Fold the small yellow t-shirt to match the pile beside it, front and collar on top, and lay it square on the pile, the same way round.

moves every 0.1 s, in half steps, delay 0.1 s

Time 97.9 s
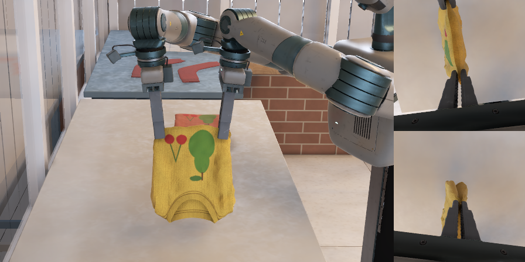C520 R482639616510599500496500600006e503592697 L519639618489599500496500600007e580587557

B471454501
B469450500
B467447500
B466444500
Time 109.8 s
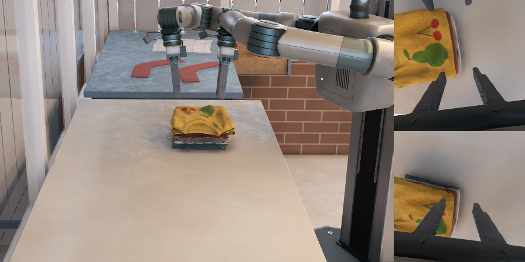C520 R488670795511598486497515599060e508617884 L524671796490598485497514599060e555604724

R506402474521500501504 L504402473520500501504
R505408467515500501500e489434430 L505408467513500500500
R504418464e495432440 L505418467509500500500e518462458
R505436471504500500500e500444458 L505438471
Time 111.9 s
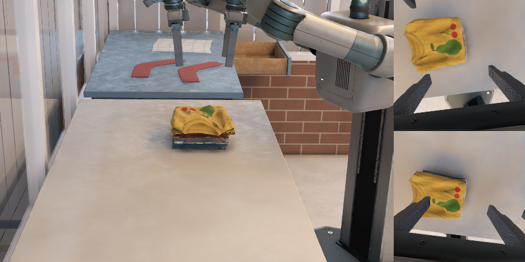C520 R490636784511599501497500600128e507590862 L529636785490599500496500600128e564584707

R508480493 L512480493
R504488495
hold
hold
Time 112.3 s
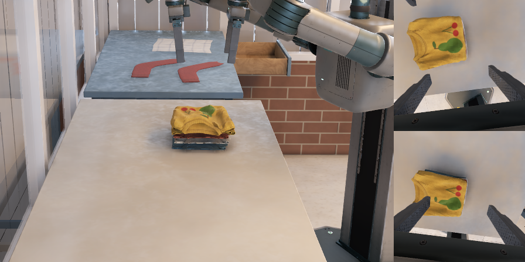C520 R490634783511599501497500600128e507588861 L531634784490599500497500600128e566582706

hold
hold
hold
hold
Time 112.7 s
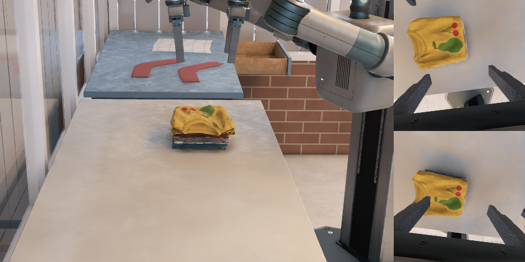C520 R490634783511599501497500600128e507588861 L531634784490599500496500600128e566582706

hold
hold
hold
hold
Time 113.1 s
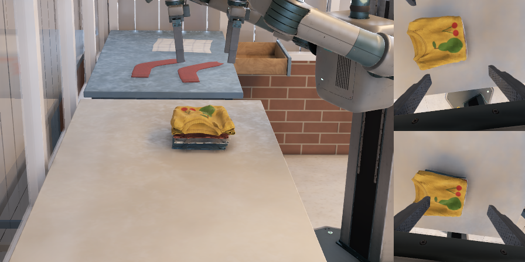C520 R490634783511599501497500600128e507588861 L531634784490599500496500600128e566582706

done
